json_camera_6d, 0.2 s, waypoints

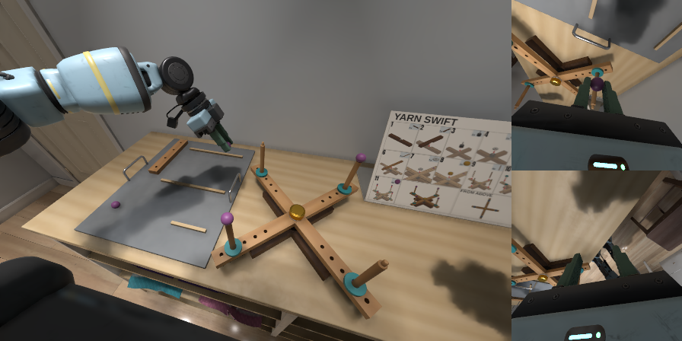R 448 127 243, -21 79 58, 48 60 -64, 56. L -86 -78 516, 49 66 56, 9 -68 73, 23. Base. Head 14 43. Camera 489, 0 -73 -68
{"right": {"position": [0.448, 0.127, 0.243], "rotation": [0.849, -0.146, 0.507, 0.485, 0.596, -0.640], "gripper": 0.056}, "left": {"position": [-0.086, -0.078, 0.516], "rotation": [-0.865, 0.307, 0.397, 0.092, -0.681, 0.727], "gripper": 0.023}, "base": [0.000, 0.000, 0.000], "head": [0.240, 0.748]}

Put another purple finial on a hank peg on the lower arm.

{"right": {"position": [0.448, 0.127, 0.242], "rotation": [0.849, -0.146, 0.507, 0.484, 0.597, -0.640], "gripper": 0.056}, "left": {"position": [-0.036, -0.100, 0.502], "rotation": [-0.848, 0.257, 0.463, 0.187, -0.673, 0.716], "gripper": 0.000}, "base": [0.000, 0.000, 0.000], "head": [0.237, 0.746]}
